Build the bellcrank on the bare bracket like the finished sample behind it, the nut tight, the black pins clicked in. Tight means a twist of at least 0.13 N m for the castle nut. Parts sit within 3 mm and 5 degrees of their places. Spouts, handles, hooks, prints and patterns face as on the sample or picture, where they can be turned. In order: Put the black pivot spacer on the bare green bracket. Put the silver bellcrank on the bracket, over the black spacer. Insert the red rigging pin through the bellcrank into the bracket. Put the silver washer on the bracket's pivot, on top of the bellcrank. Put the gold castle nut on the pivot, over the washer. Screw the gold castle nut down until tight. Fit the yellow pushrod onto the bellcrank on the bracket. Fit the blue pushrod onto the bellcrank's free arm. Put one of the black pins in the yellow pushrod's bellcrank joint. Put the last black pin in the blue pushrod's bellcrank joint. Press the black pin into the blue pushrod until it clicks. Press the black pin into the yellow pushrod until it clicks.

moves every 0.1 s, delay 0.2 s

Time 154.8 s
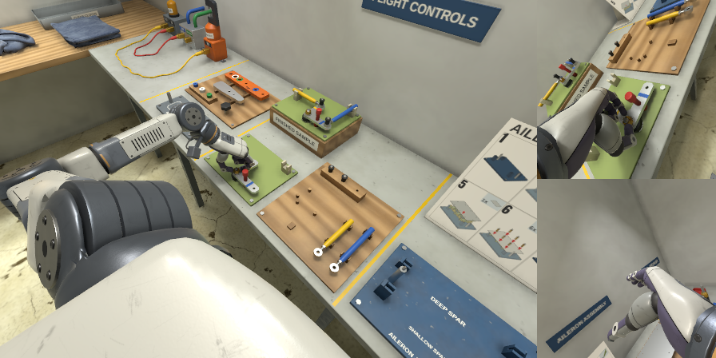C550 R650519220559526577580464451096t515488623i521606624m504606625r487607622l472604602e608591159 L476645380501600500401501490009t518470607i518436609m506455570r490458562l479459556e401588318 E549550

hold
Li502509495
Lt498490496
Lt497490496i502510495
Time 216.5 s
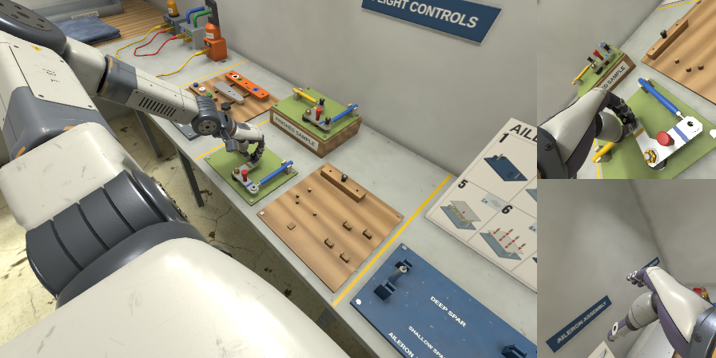C550 R650519220559526577580464451096t515488623i521606624m504606625r487607622l472604602e608591159 L488638389504600506414506449005t515464624i524444625m505442625r490457556l478458551e413538342 E549550

L500493500i500483499m501483499r500501503l500501503
L501487500t500511500i500488500m501490500r500502507l500501504
L507482498t500503501i499497501m501498501r500501504l500501502
L515480495499502500500l501502504
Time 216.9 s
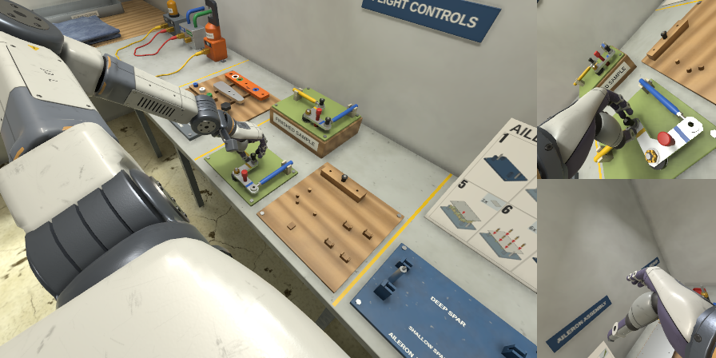C550 R650519220559526577580464451096t515488623i521606624m504606625r487607622l472604602e608591159 L488637389504600507414507449033t515477624i525430625m505428625r490459558l478459553e413537342 E549550

L531482491499505501500r500500502l501501504
L545487488499507501500m500501500r500500502l501501504
L553492486499508501500r500500502
L554495487498508501500r500500502
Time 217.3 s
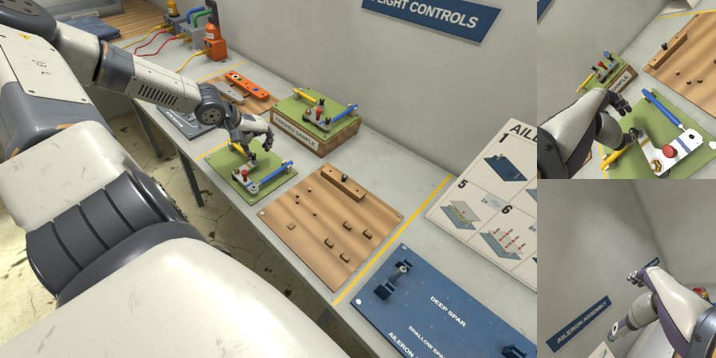C550 R650519220559526577580464451096t515488623i521606624m504606625r487607622l472604602e608591159 L494629387504600506413506452039t515480625i524427626m506426626r490460563l478461557e413535342 E549550

L555497486498508501500r500500502
L555498486499508501500
L555500486499508501500
L556502485499509501500
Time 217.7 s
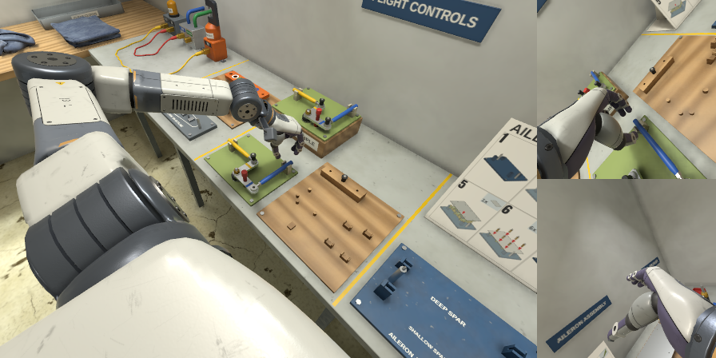C550 R650519220559526577580464451096t515488623i521606624m504606625r487607622l472604602e608591159 L516627381503600503408504462038t515480625i524427626m506427626r490460565l479461560e417560346 E549550

L555505485499509502500
L554507485499508502500
L549510486499507501500
L541513489499506500500
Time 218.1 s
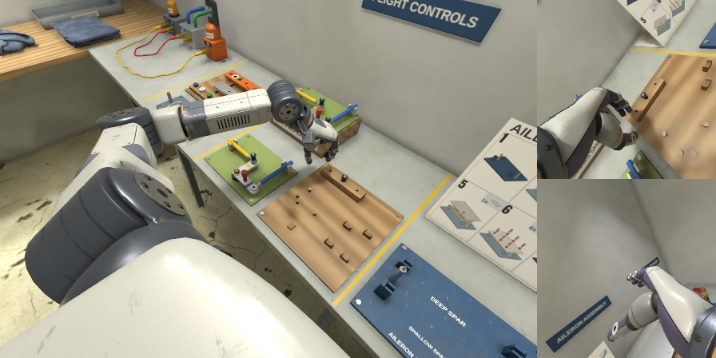C550 R650519220559526577580464451096t515488623i521606624m504606625r487607622l472604602e608591159 L538628376501600502404501473038t515480625i524427626m506427626r490460566l479461560e435585349 E549550

L526516493
L512515497500501500500
L502510499
hold
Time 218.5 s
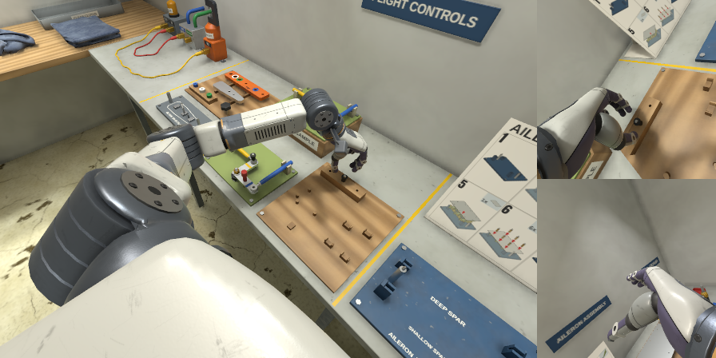C550 R650519220559526577580464451096t515488623i521606624m504606625r487607622l472604602e607591159 L555632371500600500402500481038t515480625i524427626m506427626r490460566l479461560e451595350 E549550

hold
hold
hold
L500505500t500494500i500506500m500505500
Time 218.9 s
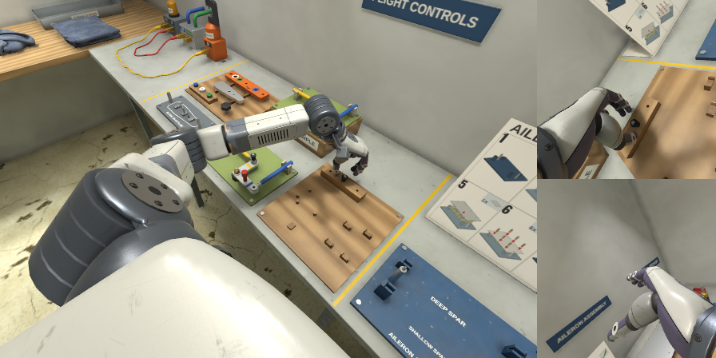C550 R650519220559526577580464451096t515488623i521606624m504606625r487607622l472604602e608591159 L556635371500600500402500481038t515480625i524427626m506427626r490460566l479461560e452596349 E549550

L500511500
L500515500t500494500i500506500m500505500
L501514500t500494500i500506500m500506500
L500511500t500495500i500506500m500506500
L500509500t500495500i500506500m500506500
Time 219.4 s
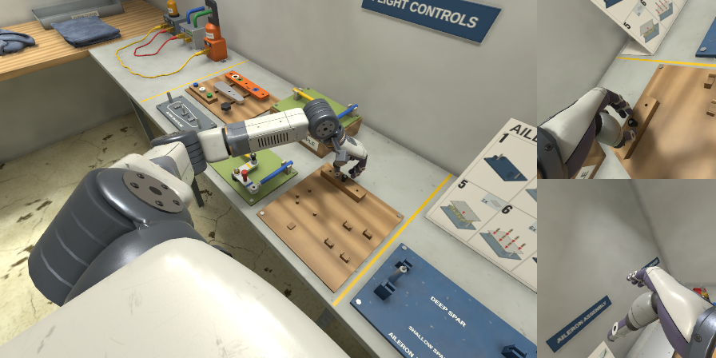C550 R650519220559526577580464451096t515488623i521606624m504606625r487607622l472604602e608591159 L556638371500600500402500481029t515475625i524432626m506431626r490460566l479461560e452597349 E549550

Lt500494500i500507500m500506500
Lt500494500i500506500m500506500
Lt500494500i500507500m500506500
Lt500493499i500507499m500506499
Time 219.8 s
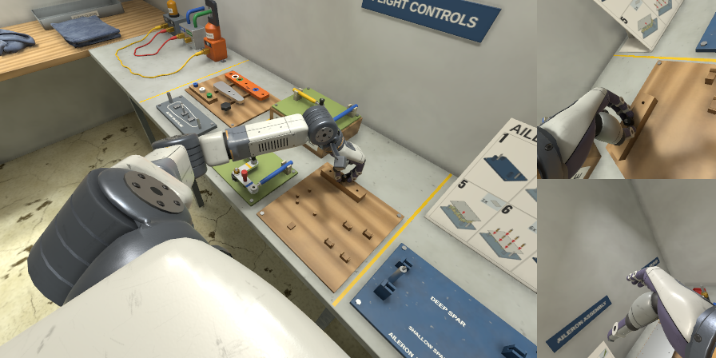C550 R650519220559526577580464451096t515488623i521606624m504606625r487607622l472604602e608591159 L556642371500600500402500481016t515469625i524439626m506438626r490460566l479461560e452598348 E549550

Lt500496499i499503499m500501499
Lt501489496i498505497m500504497r500500499l500500499
Lt502481493i498507497m500507496r500500497l501500497
Lt503477491i498510496m499510495
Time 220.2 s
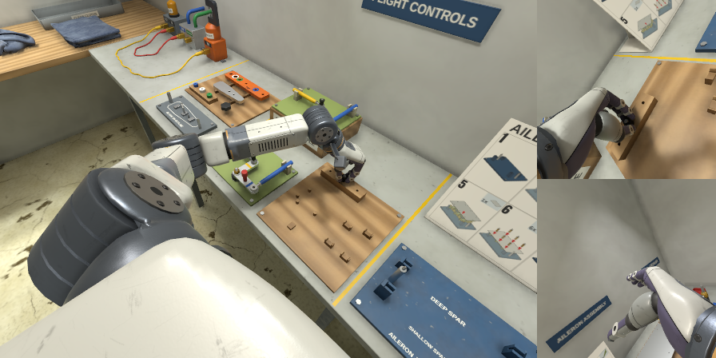C550 R650519220559526577580464451096t515488623i521606624m504606625r487607622l472604602e608591159 L556642371500600500402500481007t515466625i525445626m506443626r490460566l479461560e452598348 E549550

L500501500t502480492r500500497
Lr500500497l501499497
Li497510496
Lr500500497
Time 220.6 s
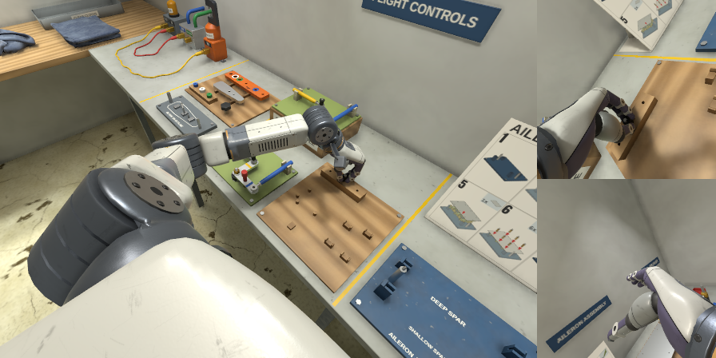C550 R650519220559526577580464451096t515488623i521606624m504606625r487607622l472604602e608591159 L556642371500600500402500481004t515463624i524445626m506443625r490460563l479461557e452598348 E549550

Lt501482493m500511495r500499497l500500498
L500497500
L500489500r500499497l500500498
L500481501
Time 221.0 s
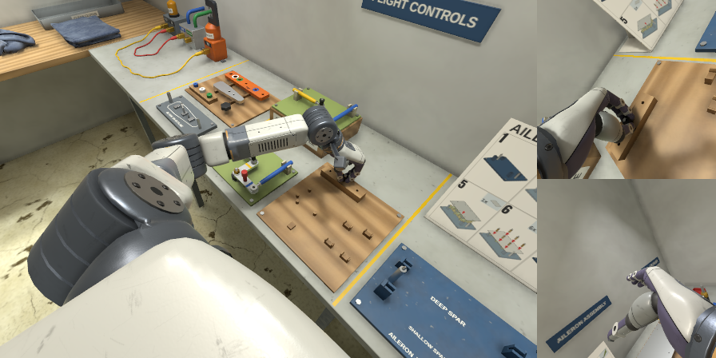C550 R650519220559526577580464451096t515488623i521606624m504606625r487607622l472604602e608591159 L556642370500600500402500481004t515462624i524445625m505443625r490460560l479460554e452598348 E549550

L499477500
L490478499r500499499l500499499
L476481497
L460486496
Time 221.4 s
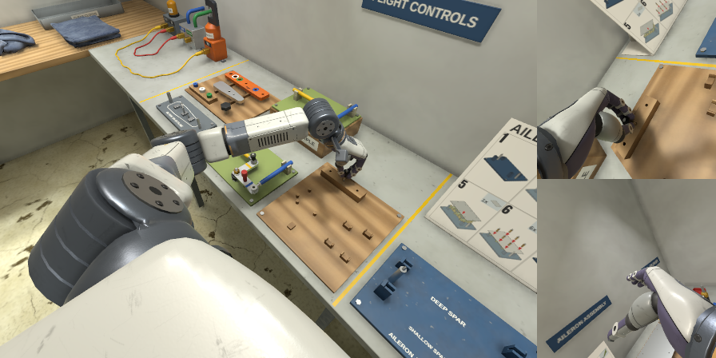C550 R650519220559526577580464451096t515488623i521606624m504606625r487607622l472604602e608591159 L556636370500600500402500481004t515462624i524445625m505443625r490459557l479460552e452596349 E549550

L448490495r499499499l500499499
L442494494
L442496494
L442498493
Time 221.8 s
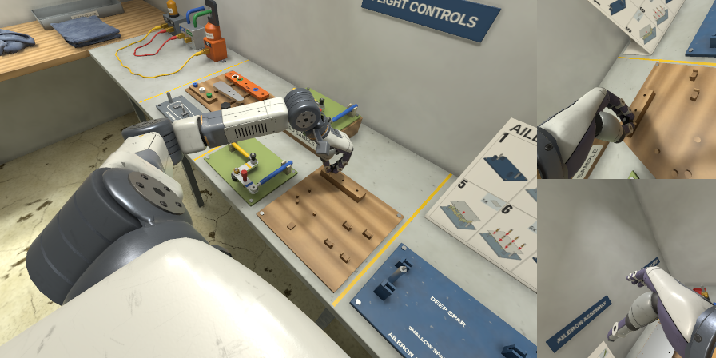C550 R650519220559526577580464451096t515488623i521606624m504606625r487607622l472604602e608591159 L541630369500600501402500481004t515462624i524445625m505443625r490458556l478459551e437588349 E549550

L442499493499501500500
L442501492e476394491
L443501493t501483494r500499500
L444503495
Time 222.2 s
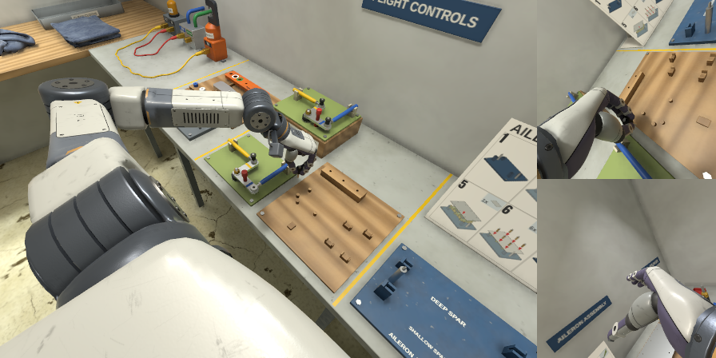C550 R650519220559526577580464451096t515488623i521606624m504606625r487607622l472604602e608591159 L518629366500600500402500481004t515462624i524445625m505443625r490458556l478458551e416561346 E549550

L449505497
L461508498
L475511499
L489510499
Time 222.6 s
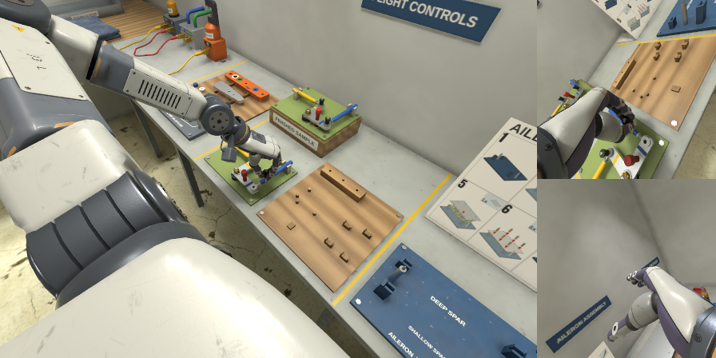C550 R650519220559526577580465451096t515488623i521606624m504606625r487607622l472604602e607591159 L496630364500600500402500481004t515463624i524445625m505443625r490457556l478458551e412529340 E549550

hold
hold
hold
hold
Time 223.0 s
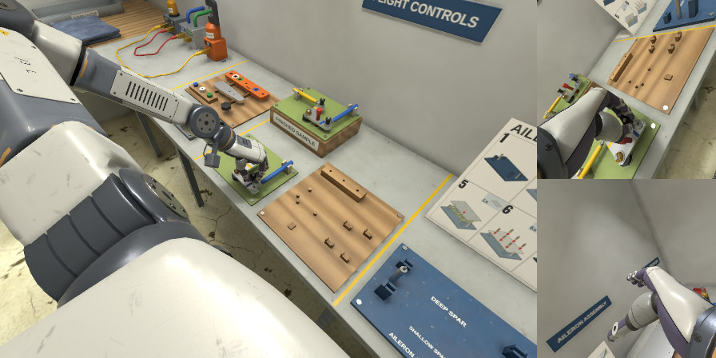C550 R650519220559526577580464451096t515488623i521606624m504606625r487607622l472604602e608591159 L489633363500600500402500482004t515463624i524445625m505443625r490457556l478458551e410530337 E549550

L499501500t500482493
hold
hold
hold
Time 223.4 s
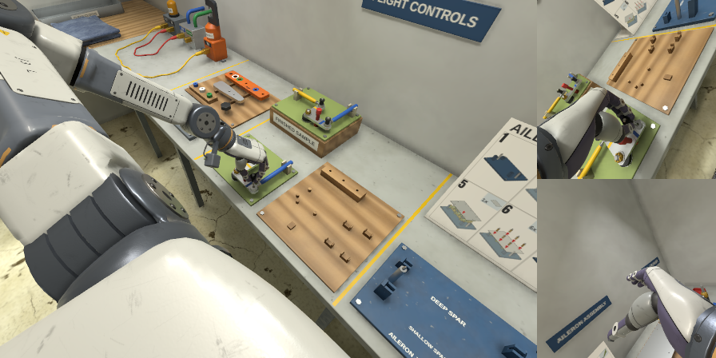C550 R650519220559526577580464451096t515488623i521606624m504606625r487607622l472604602e608591159 L489633364500600500402500482004t515463624i524445625m505443625r490457556l478458551e410530337 E549550

hold
hold
hold
L500500499502500498500
L499501498504499496500
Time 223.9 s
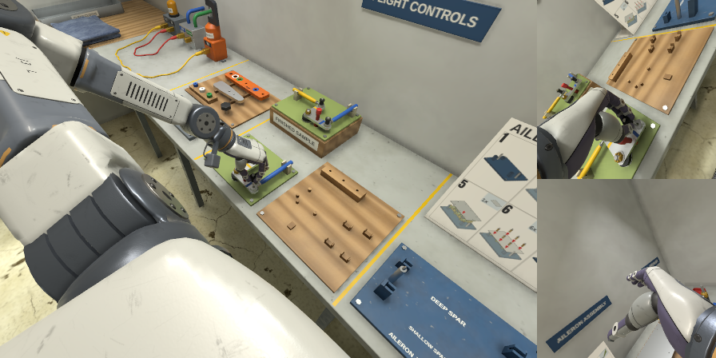C550 R650519220559526577580464451096t515488623i521606624m504606625r487607622l472604602e608591159 L489633364500600500402500482004t514463624i524445625m505443625r490457556l478458551e410530337 E549550

L499503497504500496500
L499505497503500497500
L500506499
L500506500
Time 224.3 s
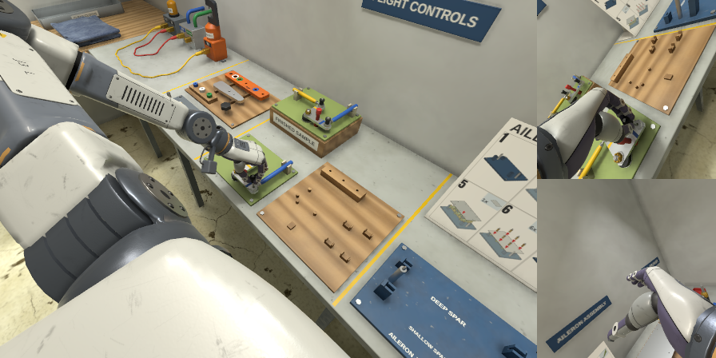C550 R650519220559526577580464451096t515488623i521606624m504606625r487607622l472604602e608591159 L489634363504600504402505482004t514463624i524445625m505443625r490457556l478458551e409530336 E549550

L500506501
L500506501
L499506500
L499507500
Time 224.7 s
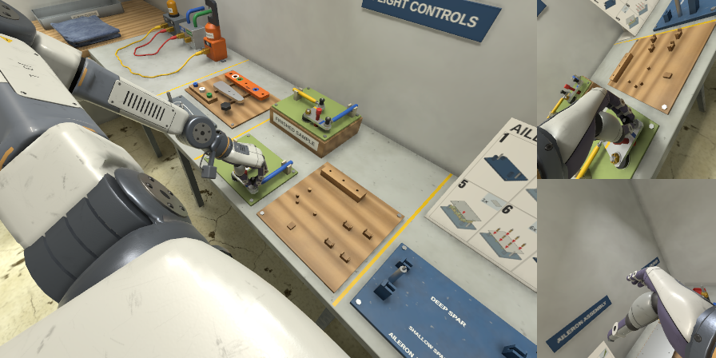C550 R650519220559526577580464451096t515488623i521606624m504606625r487607622l472604602e608591159 L489636363505600505402506481004t514463624i524445625m505443625r490457556l478458551e408532337 E549550

hold
L500504500
hold
hold
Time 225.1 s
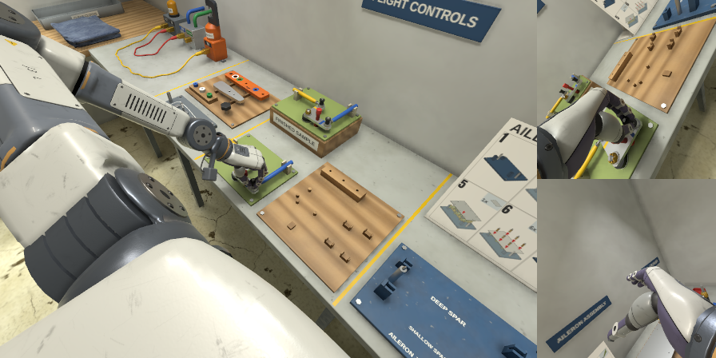C550 R650519220559526577580464451096t515488623i521606624m504606625r487607622l472604602e608591159 L489638363505600505402506481004t514463624i524445625m505443625r490457556l478458551e409534337 E549550

hold
L500500500t500491497i499505498m500506497
Lt500501500i500501500m500501500
L500499500t500502500i500498500m500498500
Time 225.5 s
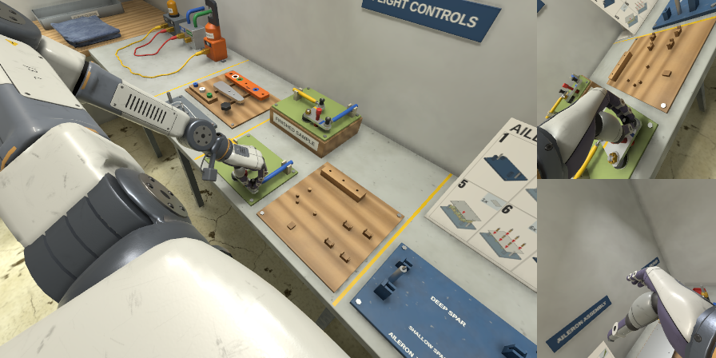C550 R650519220559526577580464451096t515488623i521606624m504606625r487607622l472604602e608591159 L489638363505600505402506481004t514463624i524445625m505443625r490457556l478458551e409534337 E549550

L500498500t500504500i500496500m500496500
Lt500510500i500488500m500489500r500501502l500501501
L500498500t501512499i500485499m501487499r500500504l501503503
L500495500t501508500i500489500m501492500r500501504l501502505
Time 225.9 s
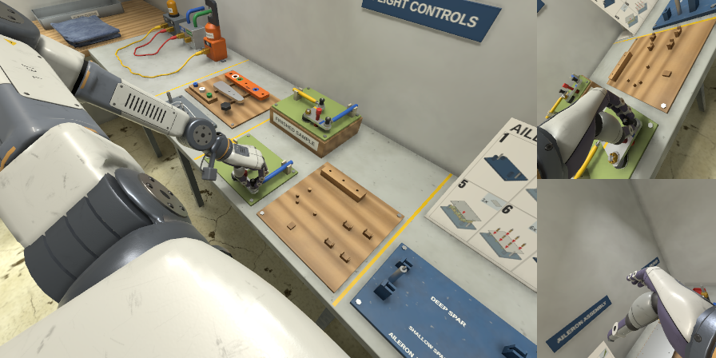C550 R650519220559526577580464451096t515488623i521606624m504606625r487607622l472604602e608591159 L489638363505600505402506481009t514466624i524443625m505440625r490457556l478458551e409533337 E549550

L500491500i500496500m501498500r500503504
L500485500r500503504
L500481500r500501504l500499503
L500482500r500500504l500500503
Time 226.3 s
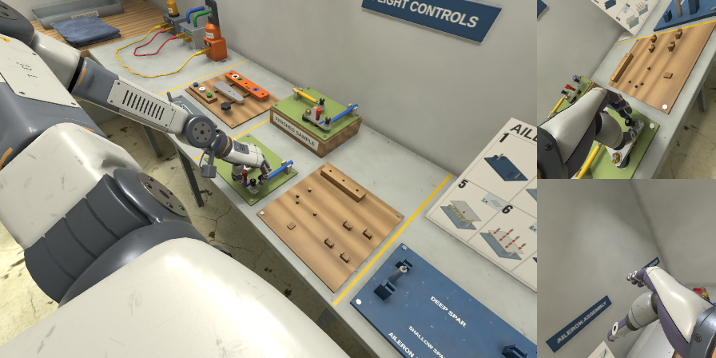C550 R650519220559526577580464451096t515488623i521606624m504606625r487607622l472604602e608591159 L489635363505600505402506481031t515476624i524430625m506430625r490459561l479461555e408532336 E549550

L500487500r500500502
Lr500500502
L500498500l501500501
hold
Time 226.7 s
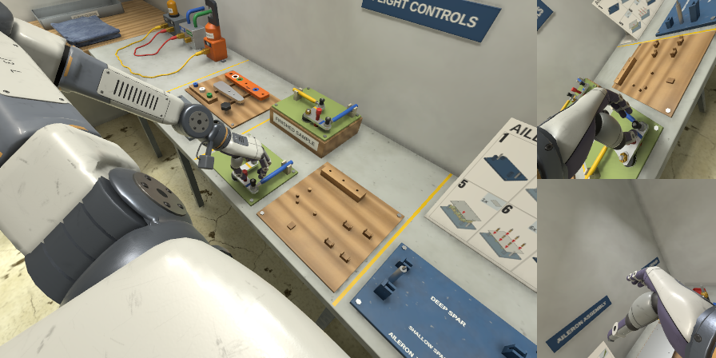C550 R650519220559526577580464451096t515488623i521606624m504606625r487607622l472604602e608591159 L489629363505600505402506481031t515476624i524431625m506431625r490460565l478461558e407528333 E549550

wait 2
Lt504498500i500496501m500499500
Lt528485498i502476500m500487503r500501505l500500501
Lt548465485i503449490m500458502r498491534l500501513
Lt547447469i502439477m499440493r494449554l492480540
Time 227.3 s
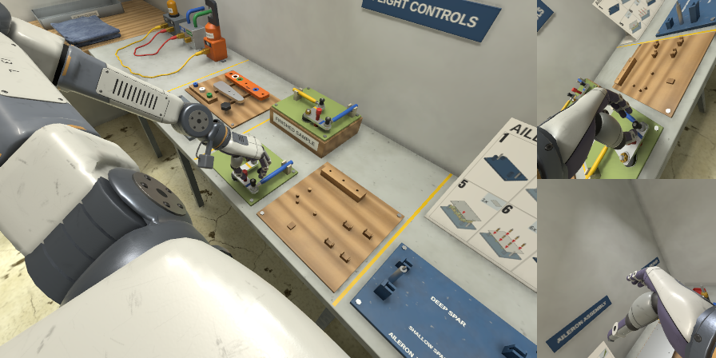C550 R650519220559526577580464451096t515488623i521606624m504606625r487607622l472604602e608591159 L489629363505600505402506481031t517475624i524428626m506430625r490460566l479461559e406528333 E549550

Lt522439457i501455477m498433475r492404531l481438538
Lt495451462r492405498l480418511
Lt487472478i500491492r499441477l485438490
Lt493491493i498500500m499496496l496475486
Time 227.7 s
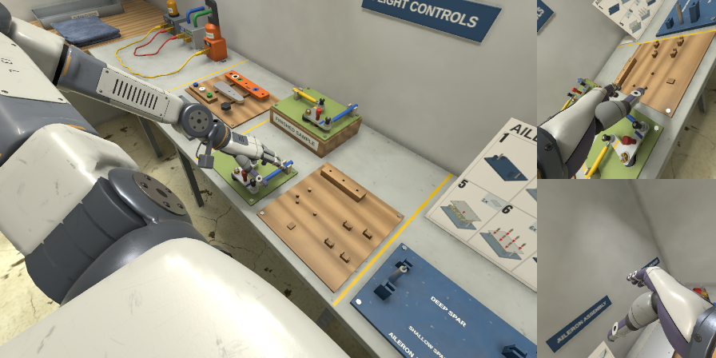C550 R650519220559526577580464451096t515488623i521606624m504606625r487607622l472604602e608591159 L489629363505600505402506481042t572426597i527368608m506370620r484415621l473443599e406528333 E549550

Lt498506506i493521516m499522515r501503503l499497497
Lt493521513i490555527m499570519r502549521l503520512
Lt482535512i493580521m501599487r506592502l512560508
Lt469544501i498570507m502581458r507591463l518574483
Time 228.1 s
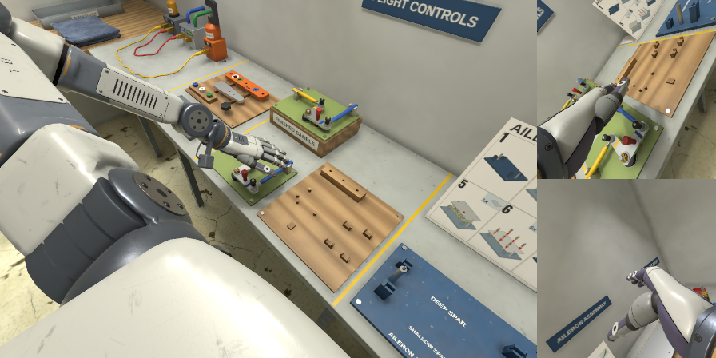C550 R650519220559526577580464451096t515488623i521606624m504606625r487607622l472604602e608591159 L489629363505600505402506481021t559402580i522372612m504361614r483360603l458383590e406528333 E549550

Lt471538495i500541497m502540455r505554446l515557462
Lt479525493i501514497m501509477l510522462
Lt491509495i500503499m501502493
Lt494503497m501500495l501500493
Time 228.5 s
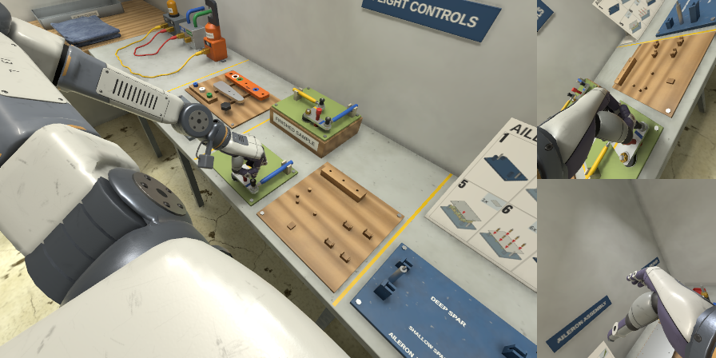C550 R650519220559526577580464451096t515488623i521606624m504606625r487607622l472604602e608591159 L489629363505600505402506481000t530448586i517452625m506456581r490460573l476461572e406528333 E549550

L500500501500499498500t499501498m500500496l500500497
L499501501500496496500t499501498
L499501501500494494500
L499501501499492493500t499500498
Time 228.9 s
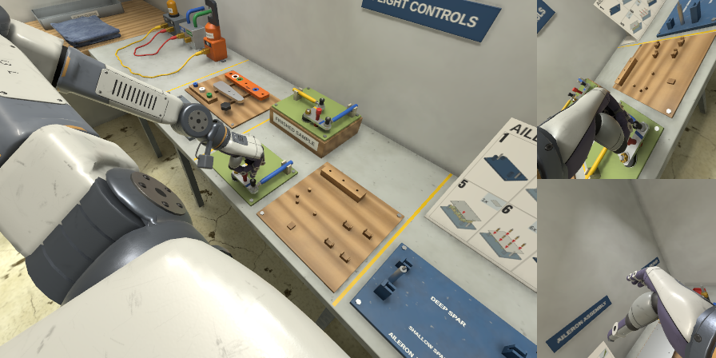C550 R650519220559526577580464451096t515488623i521606624m504606625r487607622l472604602e608591159 L489629363506600505402507481000t523455583i517452625m506456575r490460566l478462560e406529333 E549550

L499501501499491491500t499500499
L498501501499490491500
L498501501500490491500
L498502500500490492500
